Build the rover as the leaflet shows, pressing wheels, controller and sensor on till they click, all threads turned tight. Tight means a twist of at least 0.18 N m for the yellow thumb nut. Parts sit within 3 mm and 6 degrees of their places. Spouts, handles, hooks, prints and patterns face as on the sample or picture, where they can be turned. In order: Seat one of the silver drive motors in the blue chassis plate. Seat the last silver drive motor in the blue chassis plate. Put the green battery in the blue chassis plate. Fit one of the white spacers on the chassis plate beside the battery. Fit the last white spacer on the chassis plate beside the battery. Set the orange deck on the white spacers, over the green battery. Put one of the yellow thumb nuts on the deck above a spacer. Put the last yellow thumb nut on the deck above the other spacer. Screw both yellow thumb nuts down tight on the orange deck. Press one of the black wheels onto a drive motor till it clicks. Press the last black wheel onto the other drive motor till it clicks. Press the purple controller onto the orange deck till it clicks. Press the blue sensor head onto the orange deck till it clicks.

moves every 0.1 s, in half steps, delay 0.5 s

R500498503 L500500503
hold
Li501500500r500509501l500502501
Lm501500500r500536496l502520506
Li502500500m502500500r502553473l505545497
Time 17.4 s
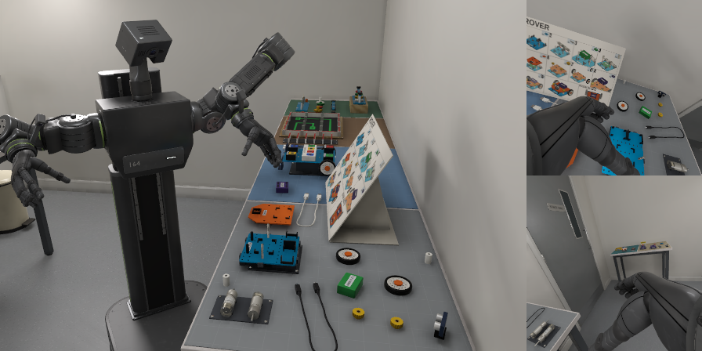C522 R384596469579559484484496401081t513490603i518589604m503590605r489590602l476588586e289589535 L498599522499561421410466475081t513510603i518411604m503411605r489410602l476412586e511542613

Lr502543457l506551473
Lr502519463l503531461
Ll501510471
Ll500500487
Lr500500496l501500495
hold
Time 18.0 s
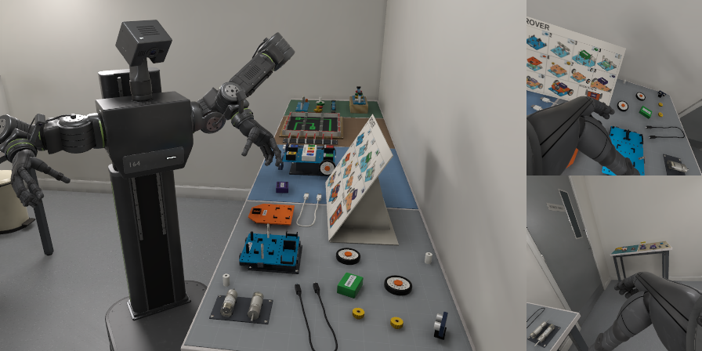C522 R384595469579559484484496401081t513490603i518589604m503590605r489590602l476588586e289589535 L498599522499561421410466475081t513510603i519411604m504411605r489448596l478436591e511542613

Ri501500500r500491501l500498501
Rm501500500r500464495l502480506
Ri502500500m502500500r502447473l505455497
Rr502458456l506449473
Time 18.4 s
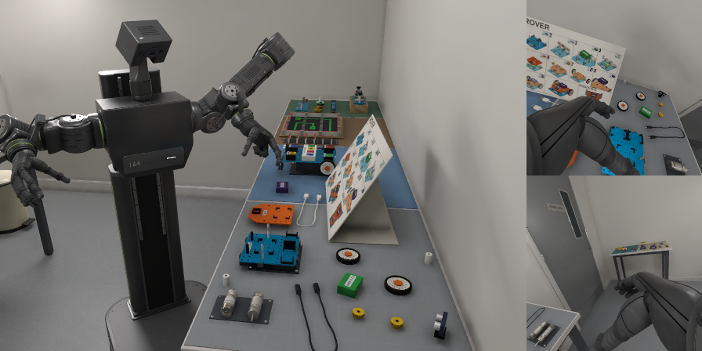C522 R384595469579559484484496401081t513490603i518589604m503590605r489590602l476588586e289589535 L498599522499561421410466475081t513511603i520411604m505411605r491467559l482468553e511542613

Rr502481463l503469461
Rl501490471
Rl500500487
Rr500501496l501500495
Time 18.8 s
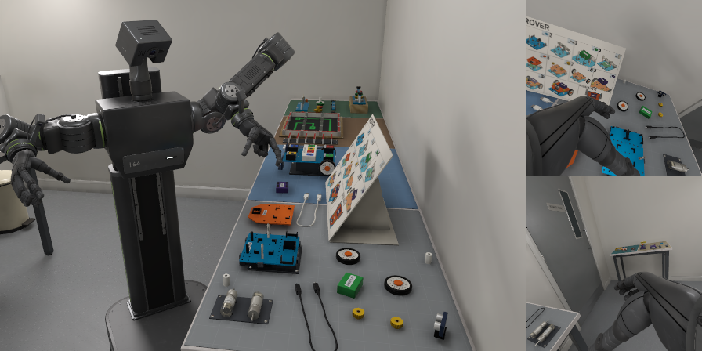C522 R384596469579559484484496401081t513490603i518589604m504590605r489575603l477582589e289589535 L498599522499561421410466475081t513511603i520411604m505411605r491467556l482468550e511542613

Rl501501497 B501499503
Rr500500498 B503496513
B507492526
B510489538
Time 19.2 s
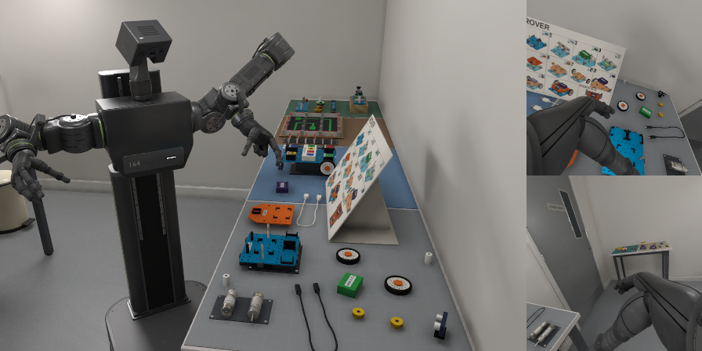C522 R384595469579559484484496401081t513489603i520589604m505590605r491533559l482532555e289589535 L498599522499561421410466475081t513511603i520411604m505411605r491467556l482468550e511542613

B513486549
B516483558
B519481566
B520479572
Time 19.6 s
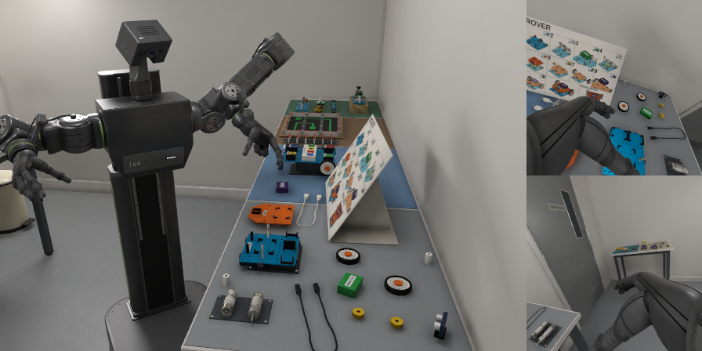C522 R385595468579559485485496401081t513489603i520589604m505590605r491534556l482533550e289589532 L499599523500561421410465474081t513511603i520411604m505411605r491467556l482468550e510542614

B521479576
B522478577
B521479576
B520479573
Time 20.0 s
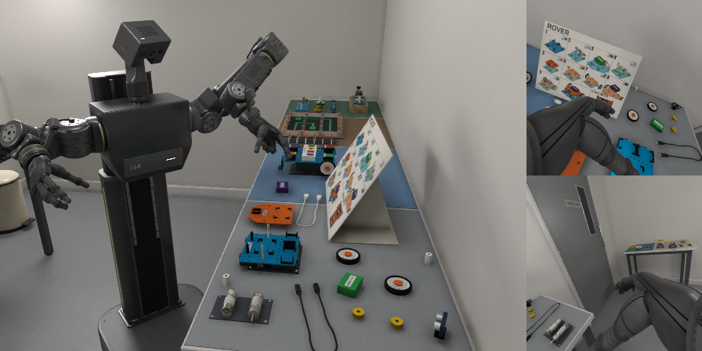C522 R399595461580559495497496400081t513489603i520589604m505590605r492533556l482533550e298589510 L506599529509561422414466463081t513511603i520411604m505411605r491467556l482468550e505542622

B519481567
B517483559
L500498503 B513486550
B510489540
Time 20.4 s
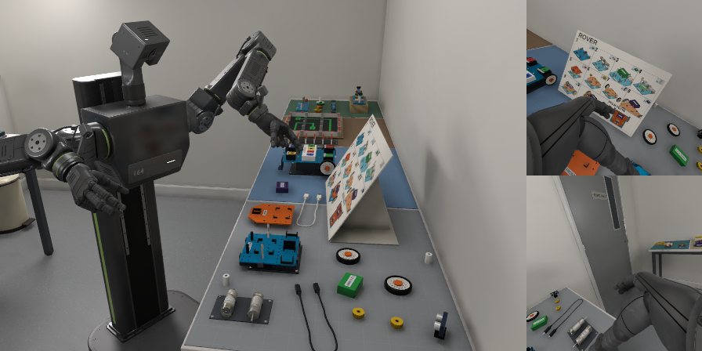C522 R430596452579559515521496402081t513489603i520589604m505590605r492533556l482533550e318589478 L517599544528561426425466443081t513511603i520411604m505411605r491467556l482468550e495542632

B507492528
B504495515
hold
hold
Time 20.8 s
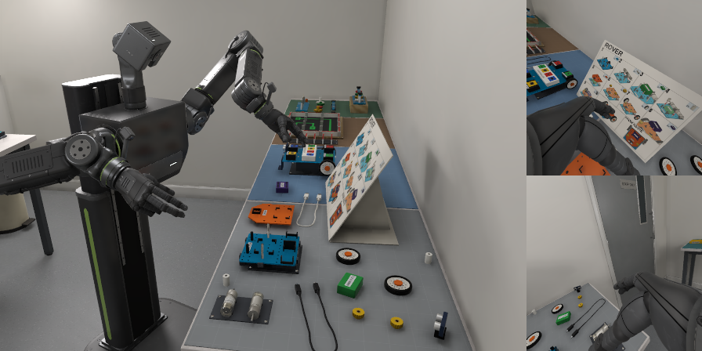C522 R454596450575559529539496408081t513489603i520589604m505590605r492533556l482533550e342589453 L523599556541561432437466431081t513511603i520411604m505411605r491467556l482468550e484542640

hold
hold
hold
hold
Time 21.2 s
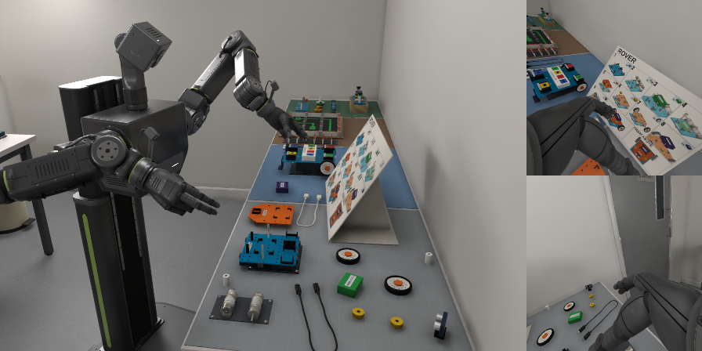C522 R469596451571559537549496413081t513489603i520589604m505590605r492533556l482533550e353589444 L525599565548561437445466424081t513511603i520411604m505411605r491467556l482468550e479542643

hold
hold
hold
L499502508495496504500
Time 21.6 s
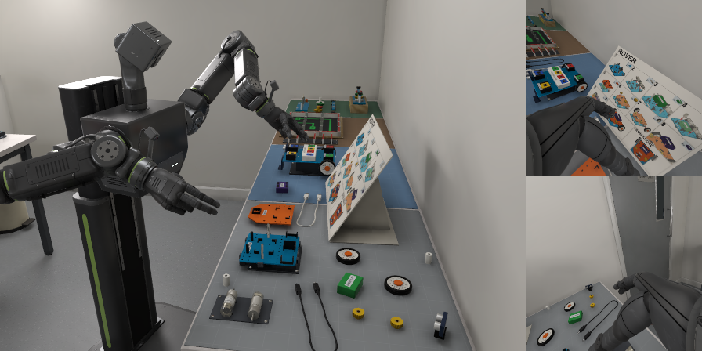C522 R469595452572559537548496413081t513489603i520589604m505590605r492533556l482533550e353589444 L525599565548561437445466424081t513511603i520411604m505411605r491467556l482468550e479542643

L499506516489492508500e488498511
L498510527482484516500e477496520
L495512536472476523500e469496528
L494514545460468530500e460500540
L493516550448458537500e452504549
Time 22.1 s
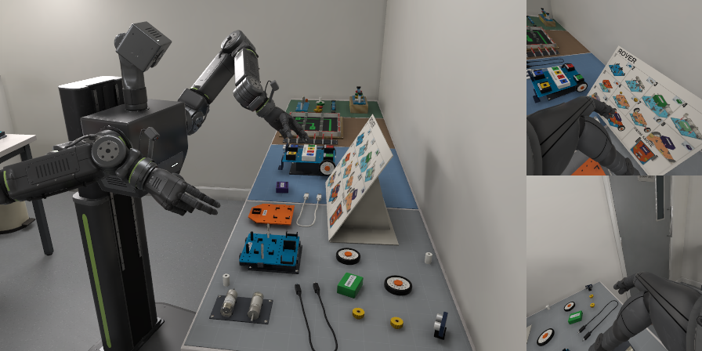C522 R469595451572559537548496413081t513489603i520589604m505590605r492533556l482533550e353589444 L525599565548561437445465424081t513511603i520411604m505411605r491467556l482468550e479542643

L490514553434450542500e445510556
L487510550420442547500e440518563
L488502544406436551500e435528566
L490494537392430556500e433538570
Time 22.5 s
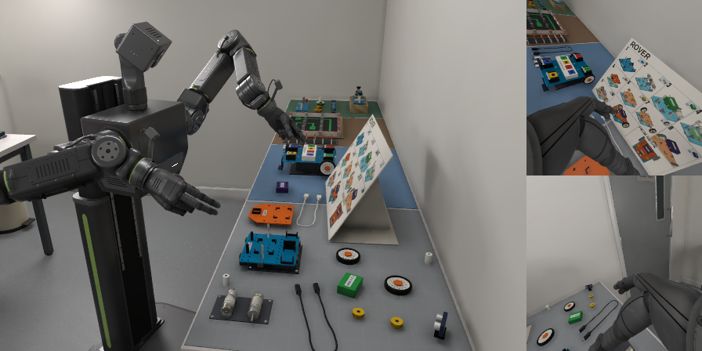C522 R469596451572559537549496413081t513489603i520589604m505590605r492533556l482533550e353589444 L525601569548559435457451424081t513511603i520411604m505411605r491467556l482468550e476542646

L497482532380424557500e434552569
L507470530371420562500e439564568
L518462531362418563500e446576565
L530460537356416568500e454586559
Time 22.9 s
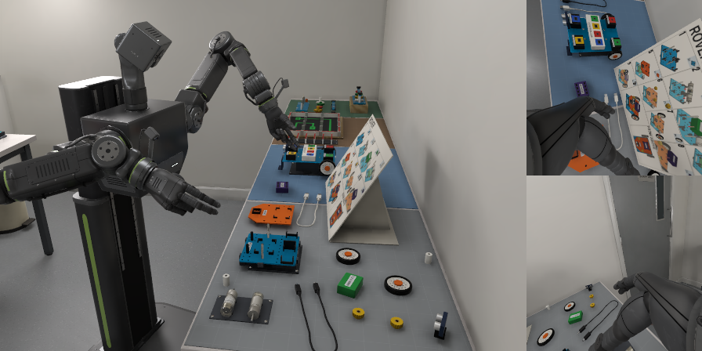C522 R469595451572559537549496413081t513489603i520589604m505590605r492533556l482533550e353589444 L524603577556544429495417445081t513511603i520411604m505411605r491467556l482468550e467544656

L541464544354418569500
L550474553354420572500
L554490559358422574500
L557514562365426576500
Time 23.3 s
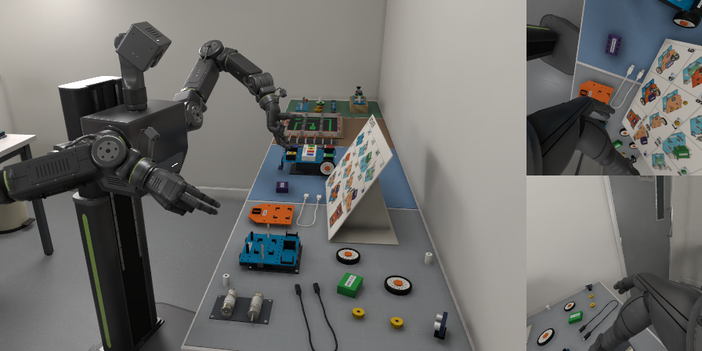C522 R469596452572559537549496413081t513489603i520589604m505590605r492533556l482533550e353589444 L524599583577517438537409520081t513511603i520411604m505411605r491467556l482468550e455552668

L553538560376430578500e509582516
L546558551388436577500e516576511
L537574540402442576500e522568506
L527584530416446571500e529558498
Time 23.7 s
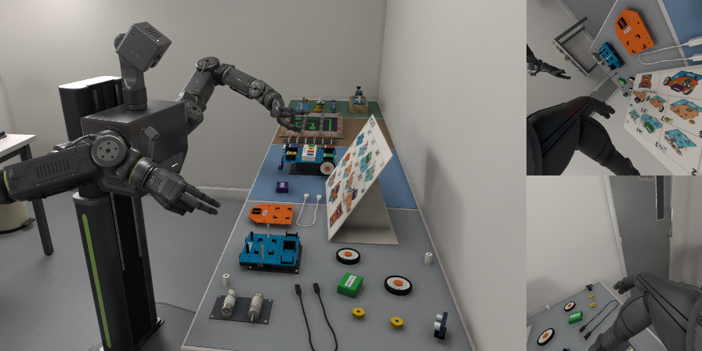C522 R469595452572559537549496413081t513489603i520589604m505590605r492533556l482533550e354589444 L532592591594513470532480593081t513511603i520411604m505411605r491467556l482468550e448567678

L517590520429452568500e529548498
L507588512442458563500e529538496
L499580506455464554500e526530495
Re500506497 L494568502466470545500e522524493
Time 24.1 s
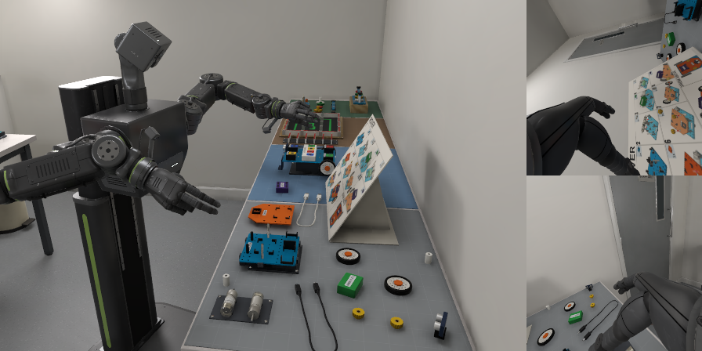C522 R469595452572559537549496413081t513489603i520589604m505590605r492533556l482533550e354589444 L541598601591539487491549587081t513511603i520411604m505411605r491467556l482468550e449583682

L491554502476476535500e518516494
L492538499484484525500e512510496
L493522500492490516500e508508497
L496510501496496508500
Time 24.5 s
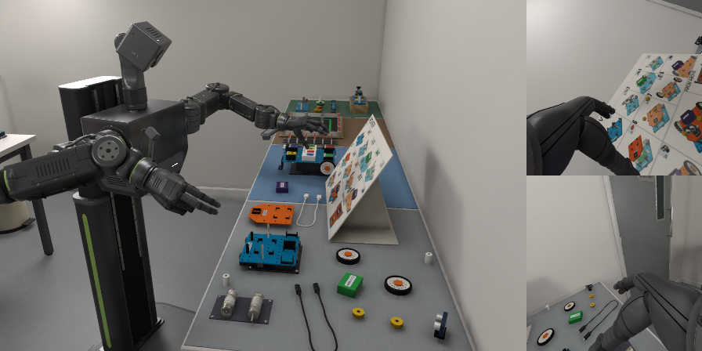C522 R469595452572559537548496413081t513489603i520589604m505590605r492533556l482533550e353589444 L544616605569571486440567544081t513511603i520411604m505411605r491467556l482468550e454592681

hold
hold
hold
hold
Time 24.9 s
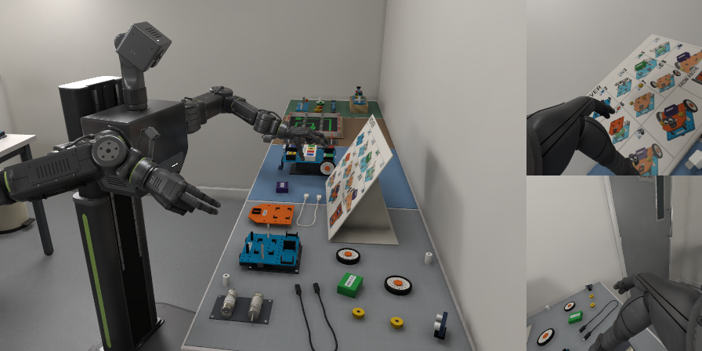C522 R469595452572559537549496413081t513489603i520589604m505590605r492533556l482533550e354590444 L543625605556581483423558526081t513511603i520411604m505411605r491467556l482468550e457595680

hold
L497496500
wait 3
R508490514511494492500t500501500i500497501m500499500 L498498501
R520480527522488483500t500506501i500491501m500493500
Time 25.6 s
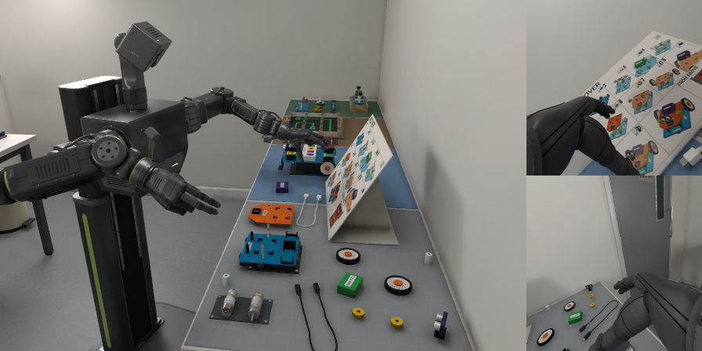C522 R469595452572559537548496413081t513489603i520589604m505590605r492533556l482533550e354589444 L543626605554583483421556525081t513511603i520411604m505411605r491467556l482468550e458596680

R526470535532484476500t500512501i500486501m500488500
R526466538535482476500t500515501i500488500m500488500
R522466536538484477500t500513500i500490500m500488500
R519464536538484477500t500512500i500490500m500488500
R516464531539486478500t500506500i500496500m500493500
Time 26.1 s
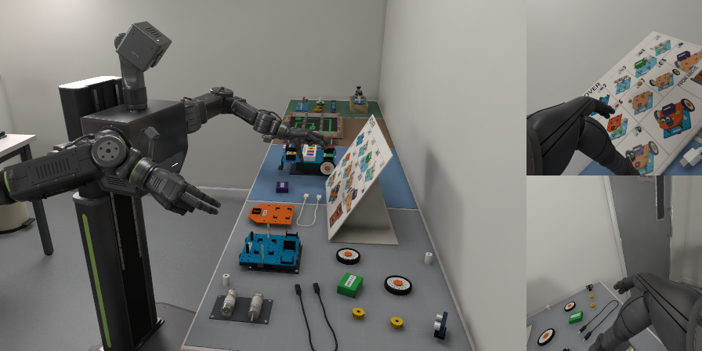C522 R469595452572559537549496413081t513489603i520589604m505590605r492533556l482533550e354590444 L543626605554583483421556525081t513511603i520411604m505411605r491467556l482468550e458596680

R514462529540486480500t500505500i500496500m500495500
R514462525540488480500t500505500
R511462522541488482500t501518497i499491499m500492498r500500498l500500498
R509462516541490482500t500503500i500498500m500498500r500501500l500499500
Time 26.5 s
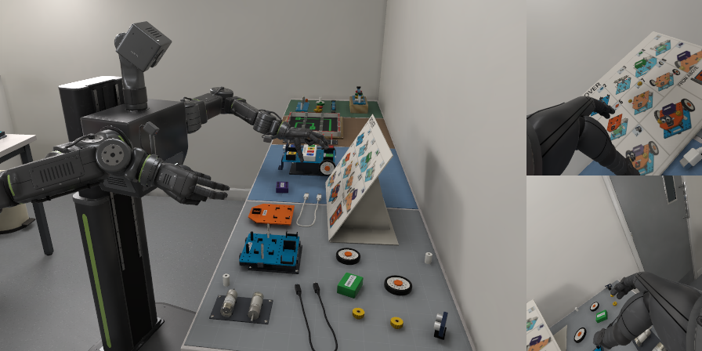C522 R474589459574539555558506418057t513505605i520573606m505575605r492533556l482533550e356590442 L543626605554583483421556525081t513511603i520411604m505411605r491467556l482468550e457596680

R508460514542490483500t500495500i500502500m500501500l500500501
R507460510544492485500m500503501r500500501l500500501
R506462508545492486500
R505462504545492486500
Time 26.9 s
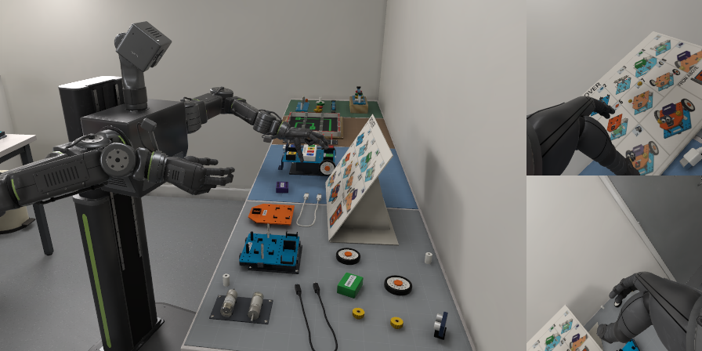C522 R477583464572519566565516425043t513512605i520567606m505567605r492533556l482533550e358590441 L543626605554583483421557525081t513511603i520411604m505411605r491467556l482468550e457596680

R506464501543492488500
R505464496543492488500
R504466495544494489500
R503468490544494489500
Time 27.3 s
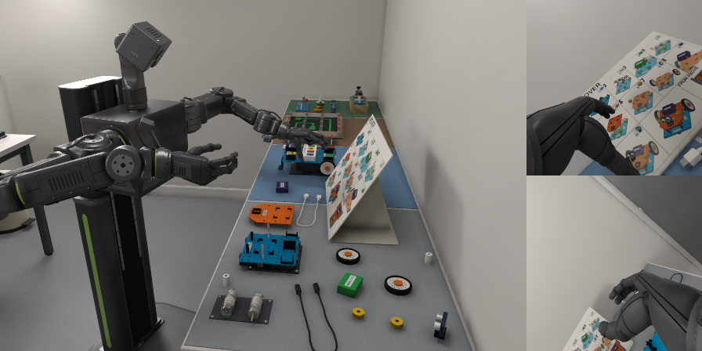C522 R479575467568491573572527436038t513515604i520565605m505565605r492534556l482533550e360591440 L543626605554583483421556525081t513511603i520411604m505411605r491467556l482468550e457596680

R503468488546494491500
R504470485544494492500
R504472482545494494500
R504476479545496494500
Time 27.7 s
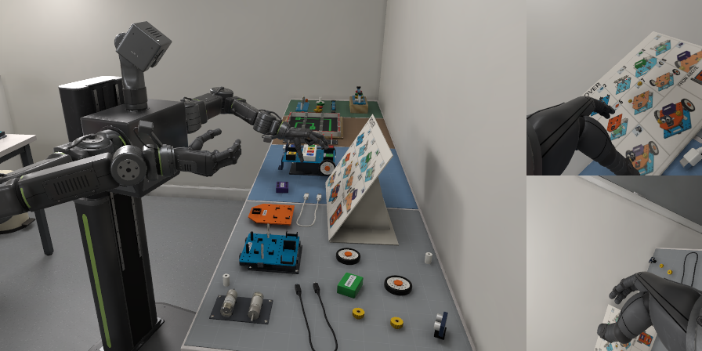C522 R480569467564470571576536447041t513513604i520566605m505566605r492534556l482533550e363591439 L543626605554583483421556525081t513511603i520411604m505411605r491467556l482468550e457596680

R505478476545496494500
R505480476546498495500
R505480474546496495500
R507484472546498495500
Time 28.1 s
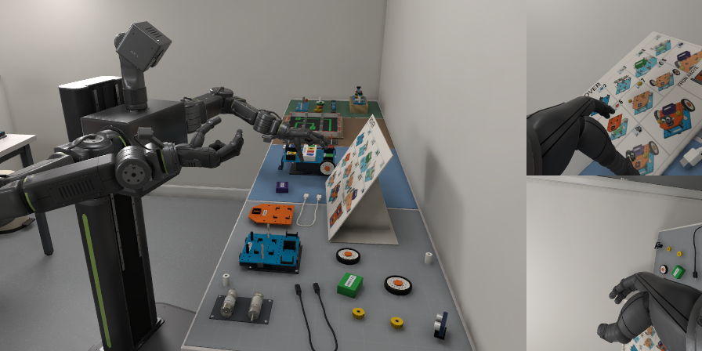C522 R481562465559448562581544460041t513513604i520566605m505566605r492534556l482533550e365591439 L543626605554582483421557525081t513511603i520411604m505411605r491467556l482468550e457596680

R506486471545498496500
R507490470546498498500
R506490468546496498500
R506494468546496498500
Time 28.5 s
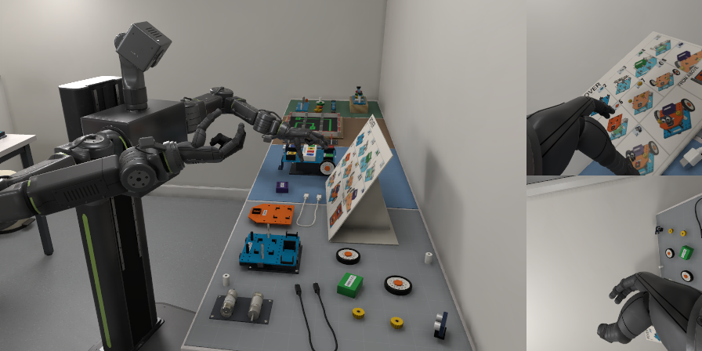C522 R482557461555429545583550478041t513513604i520566605m505566605r492534556l482533550e367592438 L543626605554583483421557525081t513511603i520411604m505411605r491467556l482468550e457596680

R508496467546498498500
R508500467546498498500
R509502466547498500500
R508506467547498500500
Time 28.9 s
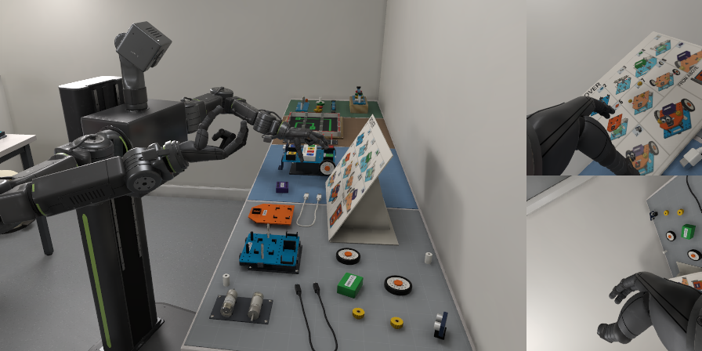C522 R484555456553420527585553491041t513513604i520566605m505566605r492534556l482533550e369592437 L543626605554583483421557525081t513511603i520411604m505411605r491467556l482468550e457596680

R508508467546498501500
R508510467546500501500
R508512467546500501500
R508516467546500501500
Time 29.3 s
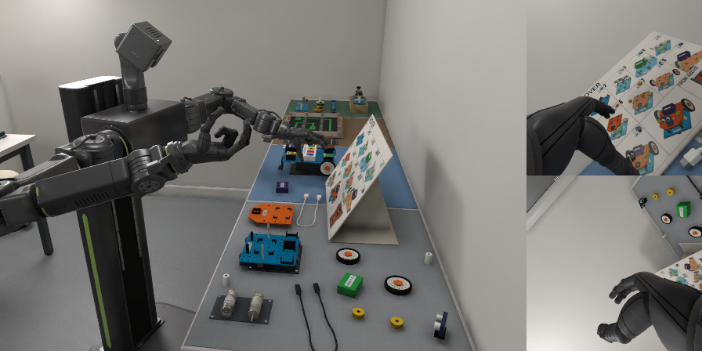C522 R485553449551414505585552508041t513513604i520566605m505566605r492534556l482533550e371593437 L543626605554583483421557525081t513511603i520411604m505411605r491467556l482468550e457596680

R509518468546500501500
R509520468546500501500
R510522470547500500500
R508524471546500501500
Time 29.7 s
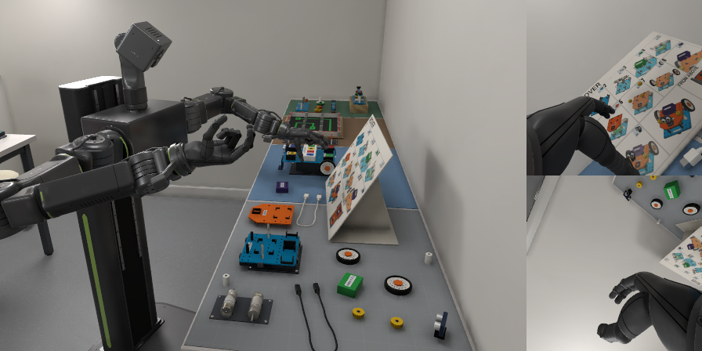C522 R487555442551416482585547523041t513513604i520566605m505566605r492534556l482533550e372593436 L543626605554583483421557525081t513511603i520411604m505411605r491467556l482468550e457596680

R510526473547500502500
R508528474547500502500
R508530477547502502500
R508532477547502502500
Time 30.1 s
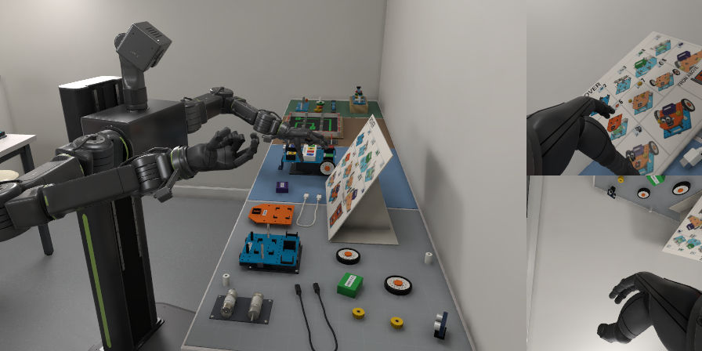C522 R489558435552426457585539536041t513513604i520566605m505566605r492534556l482533550e374594436 L543626605554583483421557525081t513511603i520411604m505411605r491467556l482468550e457596680

R507534480547502502500
R507536480545502504500
R507536482545502504500
R506538485545502504500
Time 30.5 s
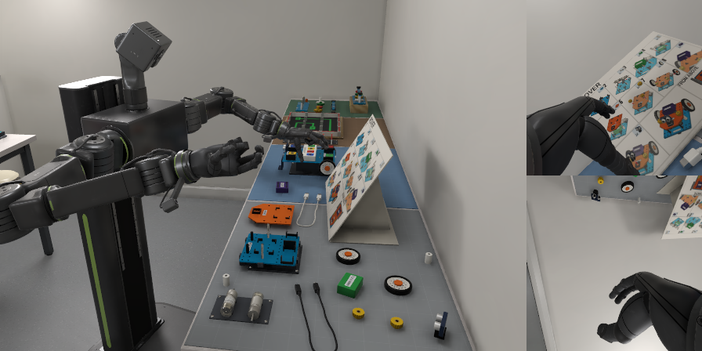C522 R491563429552441439585528546041t513513604i520566605m505566605r492534556l482533550e376594435 L543626605554583483421557525081t513511603i520411604m505411605r491467556l482468550e457596680

R506538488547504502500
R504540489545504504500
R504540492545504504500
R502542493545504504500
